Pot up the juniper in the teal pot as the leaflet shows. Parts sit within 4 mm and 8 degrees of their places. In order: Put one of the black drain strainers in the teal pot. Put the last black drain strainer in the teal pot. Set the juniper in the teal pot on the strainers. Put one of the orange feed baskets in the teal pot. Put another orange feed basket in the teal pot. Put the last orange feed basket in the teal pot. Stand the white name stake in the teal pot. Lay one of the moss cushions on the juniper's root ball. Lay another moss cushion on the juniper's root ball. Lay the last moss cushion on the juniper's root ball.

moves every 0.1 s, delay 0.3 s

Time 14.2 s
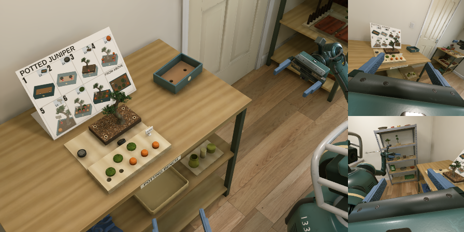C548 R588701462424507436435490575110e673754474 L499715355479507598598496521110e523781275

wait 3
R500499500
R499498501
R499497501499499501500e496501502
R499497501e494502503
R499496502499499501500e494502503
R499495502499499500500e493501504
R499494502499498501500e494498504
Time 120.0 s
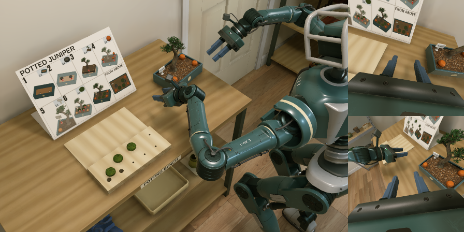C548 R532735540427561470467506594041e634723594 L480761514437553557567499575045e525733408

R500501510503506497500e496502498
R500501507502504498500e496502498
R500501504501503499500e498501499
hold
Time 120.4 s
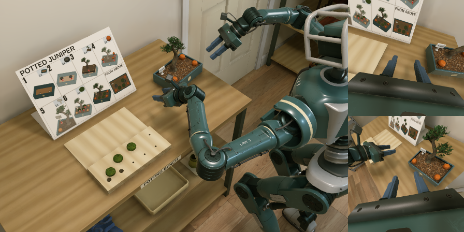C548 R532736546428567483478501598041e632724592 L480761514437553557567499575045e525733408

hold
R500500500
hold
hold
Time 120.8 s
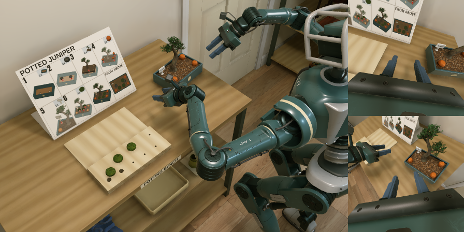C548 R532736547428568486481500598041e631724592 L480761514437553557567499575045e525733408

B500502501
B501506503
B501510506
B502514508
B502518510
B502521512
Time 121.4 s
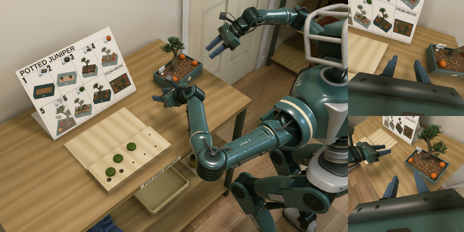C548 R531736546428568485480500598041e629724591 L479761512437553557566499575045e523733406

B502524514
B503527516
B503530518
B504533519
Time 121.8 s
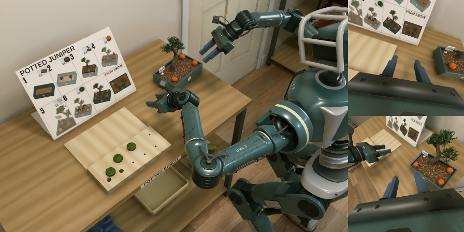C548 R522736537429568483477500597041e618724585 L472761502435553555564499577045e519733396

B504535520
B504536521
B503538522
B504540523
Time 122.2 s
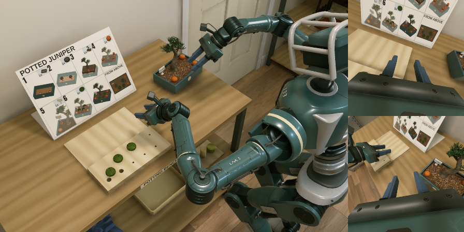C548 R507736521430568479471500596041e602724575 L459761483432553551559499581045e513733382

B504540523
B504540523
B504540523
B504540523
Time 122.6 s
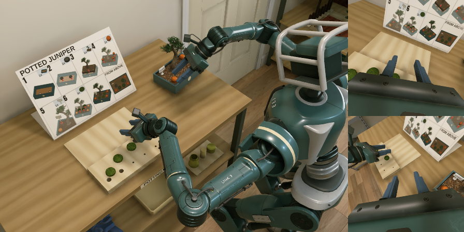C548 R492736502431568474465500594041e583724562 L446761460429553546554499584045e507733363

B504539523
B503537522
B503535521
B503533520
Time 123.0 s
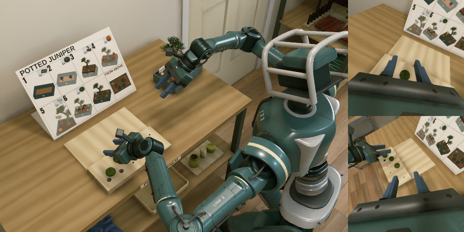C548 R479736484433568470459500591041e564724548 L436761440426553542549499587045e502733344

B504531518
B503529516
B503526515
B502523513
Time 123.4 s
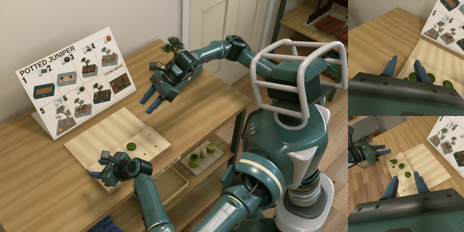C548 R468736465435568466454500589041e549724535 L427761418424553537543499590045e499733328

B502519511
B502515509
B502511507
B501508505
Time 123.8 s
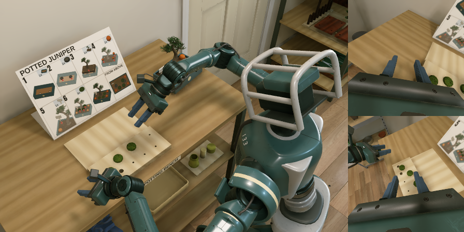C548 R459736450437568463450500587041e539724525 L421761402422553534539499592045e497733316

hold
hold
hold
hold
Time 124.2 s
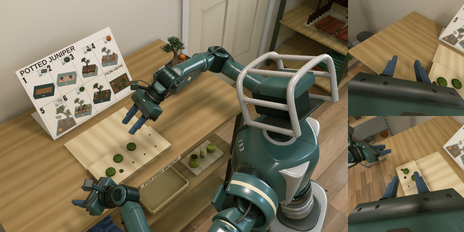C548 R457736445437568462449500586041e535724521 L419761396422553533538499593045e497733312

hold
R496508497500500500508
R492516494
R487527489
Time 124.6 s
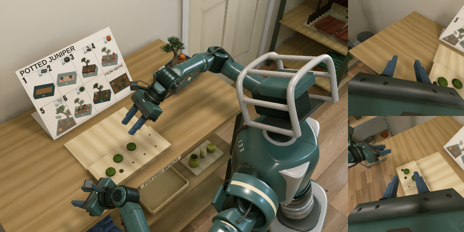C548 R457736445437568462449500586041e536724521 L419761397422553533538499593045e497733312

R483534485
R481539484
R480540483
R481539484
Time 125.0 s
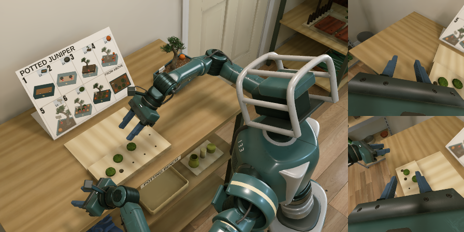C548 R453744442437568462449500586049e532729518 L419761397422553532538499593045e497733312

R483535486501499500500
R487527490
R491518493
R495509496
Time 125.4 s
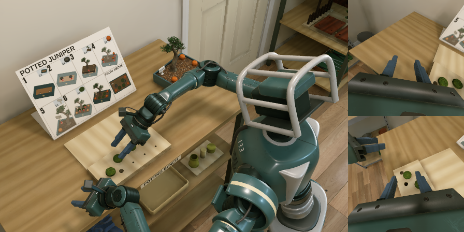C548 R444762435438568462448500586049e528737510 L419761397422553532538499593045e497733312

hold
R500500500
hold
hold
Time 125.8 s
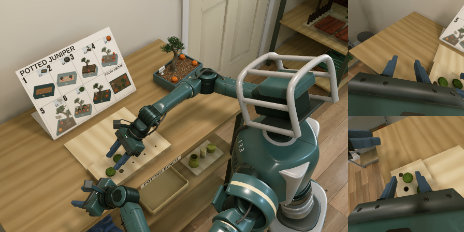C548 R441767433438568462448500585049e526739508 L419761397422553533538499593045e497733312

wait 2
R495506497
R490513494500501501500
R489519493
R492519495
R496518498
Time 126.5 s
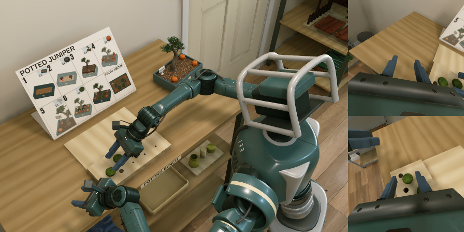C548 R440770431437568462448500586049e525741506 L419761397422553533538499593045e497733312

R499515499
R500509500
hold
R500501500
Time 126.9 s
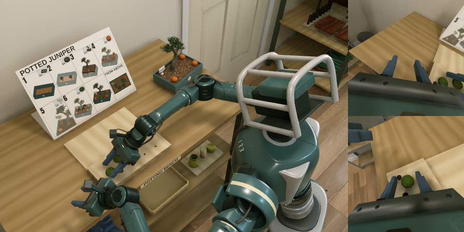C548 R437777430437568463449499586049e525745504 L419761397422553533538499593045e497733312

R500501500500500500497
R500500500
hold
R500499500500500500497
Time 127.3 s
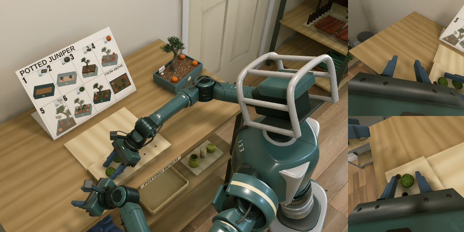C548 R437778430437568463449499586049e525745504 L419761397422553533538499593045e497733312

R500500500
R500500500500500500497
hold
R500500500500500500497
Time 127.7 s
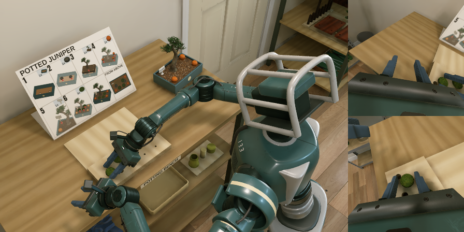C548 R437778430437568463449499586043e525745504 L419761397422553533538499593045e497733312

hold
R500500500500500500497
hold
R500500500500500500497
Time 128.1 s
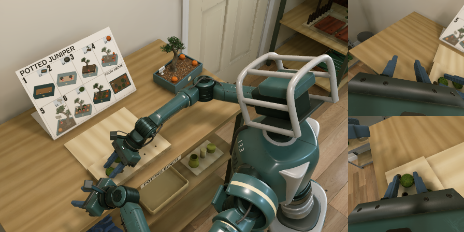C548 R437778430437568463449499586037e525745504 L419761397422553533538499593045e497733312

hold
hold
R500500500500500500497
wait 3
R500500500500500500497
R500501501
hold
hold
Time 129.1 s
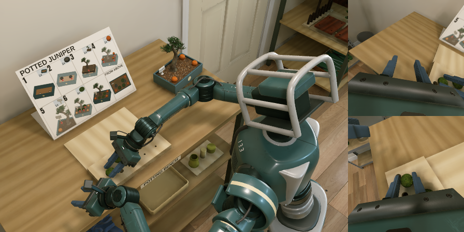C548 R437778430437568463449499586031e525745504 L419761397422553533538499593045e497733312

R500491501
R502481504
R507472514500498500500
R513471525500497500500
R521473534500497499500
R528477538500497499500
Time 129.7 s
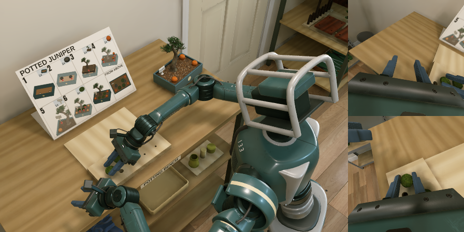C548 R439771433437568462448499585031e526742506 L419761396422553533538499593045e497733312

R533483540500497500500
R535487541500498500500
R535490541500498499500e536496540
R535492541500498499500
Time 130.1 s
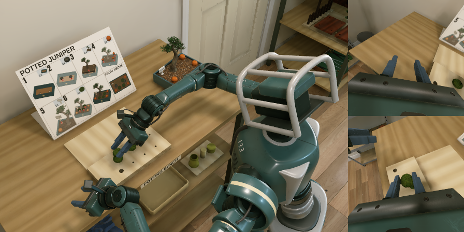C548 R448762446439568460445500583031e535739522 L419761397422553533538499593045e497733312

R536494542500497499500
R536495542
R536497543500498500500
R535498543500498500500
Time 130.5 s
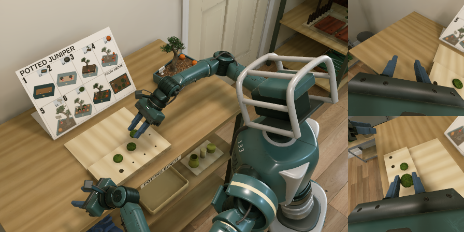C548 R462758463440568458442499582031e551738538 L419761397422553533538499593045e497733312

R534499544500498499500
R534500544500498499500
R533500545500498499500e550501513
R532500546500498500500e549499509
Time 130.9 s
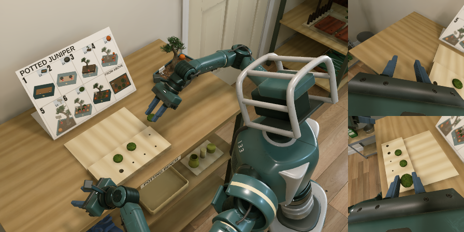C548 R477756481441568457440499580031e570740548 L419761397422553533538499593045e497733312

R530500546500498500500
R530502546500498499500
R528501547500498499500
R527501548500498500500
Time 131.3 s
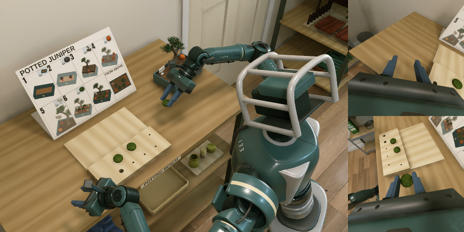C548 R491756500442568455438499578031e591741552 L419761397422553533538499593045e497733312

R525502550500498500500
R523503550
R521503551500498499500
R519503552
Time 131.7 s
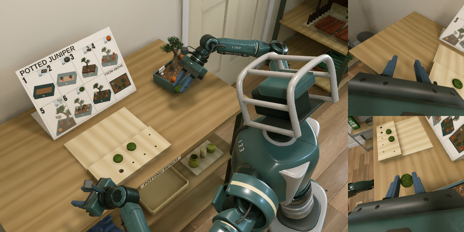C548 R503757520444568453436500577031e606740552 L419761397422553533538499593045e497733312

R514503553501498500500
R510504554501498500500
R505505554500497499500
R499505553500497499500e470500504
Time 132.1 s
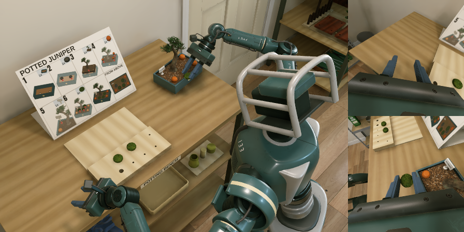C548 R511758542445568452434500575031e611740551 L419761397422553533538499593045e497733312

R489505550
R482506544501498500500
R480507531501498499500
R482505519
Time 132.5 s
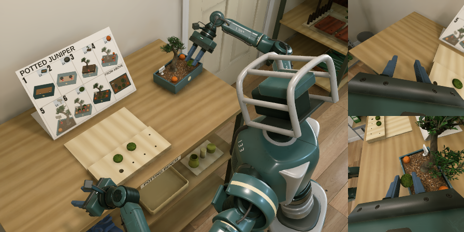C548 R512759564447568450431500572031e600741553 L419761397422553533538499593045e497733312

R489502508
R495501503501500500500
hold
R500500500
